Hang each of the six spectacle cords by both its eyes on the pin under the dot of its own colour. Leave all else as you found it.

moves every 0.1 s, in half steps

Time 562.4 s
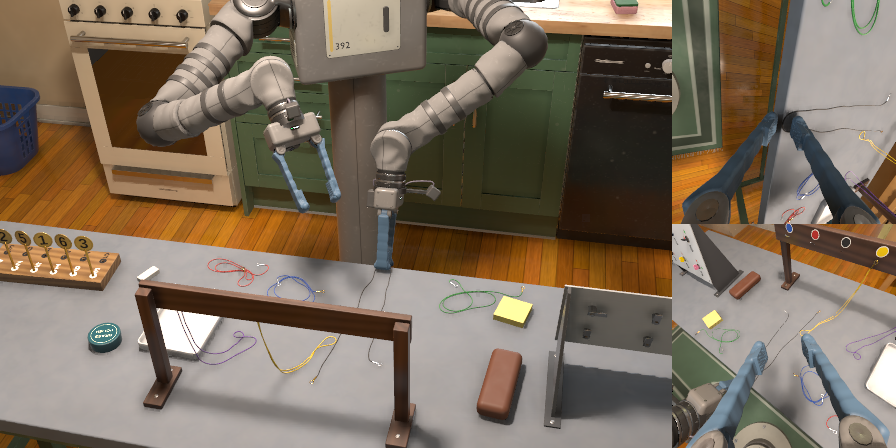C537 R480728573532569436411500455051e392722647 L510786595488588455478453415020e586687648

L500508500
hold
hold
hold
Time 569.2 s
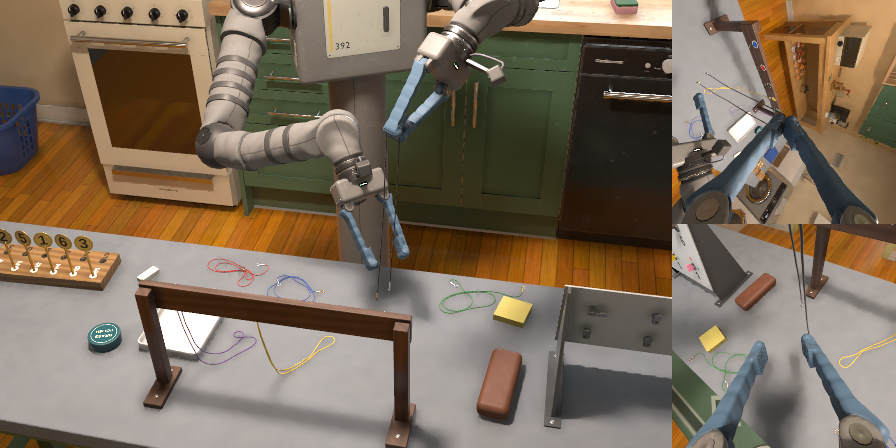C537 R511749553532569436411500455051e424732637 L513674541439559446456419461000e580664650

hold
hold
hold
hold
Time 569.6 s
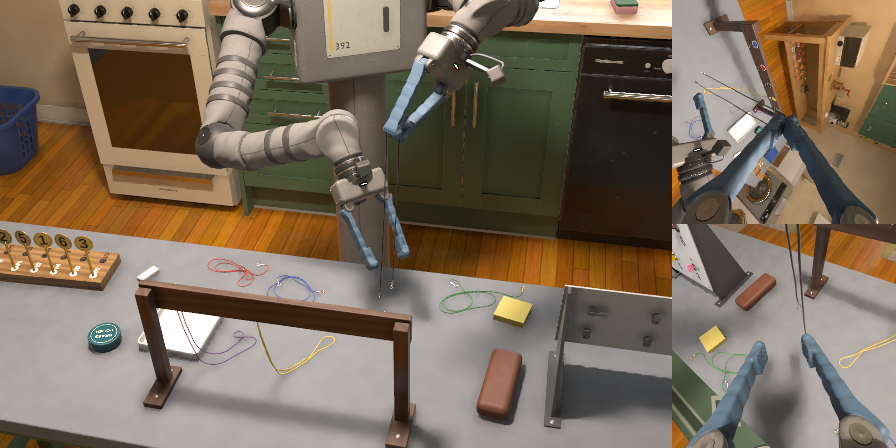C537 R511748553532569436411500455051e424732637 L513674541439559446456419461000e580664650

hold
hold
hold
hold
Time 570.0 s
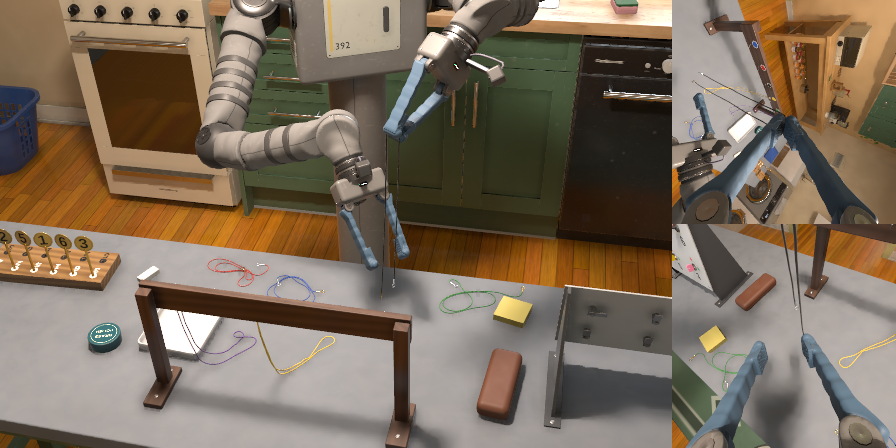C537 R511748553532569436411500455051e424732637 L513674541439559446456419461000e580664650

hold
hold
hold
hold
